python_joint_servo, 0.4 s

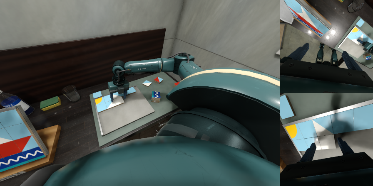R joints 69 56 -79 104 -99 76 64, 460 -234 52, 7 17 -98, -29 -94 -18, 72. L joints 122 27 -94 82 -63 105 -122, 462 122 375, 0 0 -100, 1 -100 0, 110. Torso joints 442. Base. Head -45 46. Camera 87 -57 501, 49 -49 -72, -70 -71 0
right.servo_j([1.197, 0.976, -1.380, 1.810, -1.733, 1.335, 1.109])
right.gripper.move(0.072)
left.servo_j([2.130, 0.475, -1.633, 1.425, -1.097, 1.835, -2.137])
left.gripper.move(0.110)
torso.move(0.442)
base.move(0.000, 0.000, 0.000)
head.move(-0.779, 0.802)

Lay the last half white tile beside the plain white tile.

right.servo_j([1.243, 0.927, -1.412, 1.792, -1.773, 1.458, 1.141])
